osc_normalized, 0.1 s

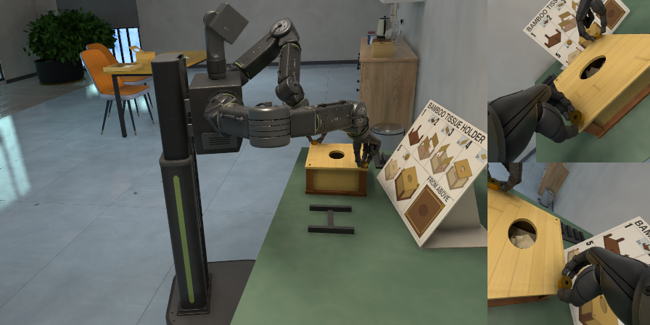R 479 -247 113, 0 1 -100, 75 66 0, 23, tips 11 21 104, 20 55 105, 5 58 105, -9 36 47, -18 35 43. L 380 -14 113, 0 0 -100, -95 32 0, 17, tips 9 -24 104, 20 -57 105, 5 -49 104, -8 -36 47, -18 -35 43. Base. Camera 112 -1396 592, 1 93 -37, 100 -3 -6

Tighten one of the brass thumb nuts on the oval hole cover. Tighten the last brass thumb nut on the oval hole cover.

[-0.008, -0.004, 0.071, 0.000, 0.000, 0.000, -0.10, 0.000, -0.033, 0.000, 0.000, 0.039, 0.000, -0.001, 0.039, 0.000, 0.000, -0.001, 0.013, 0.000, -0.004, 0.010, -0.008, 0.011, 0.079, 0.000, 0.000, 0.000, 0.02, 0.008, 0.033, 0.003, 0.000, -0.036, 0.003, 0.000, -0.043, 0.001, 0.001, 0.008, 0.018, 0.000, 0.001, 0.007, 0.000, 0.000, 0.000]
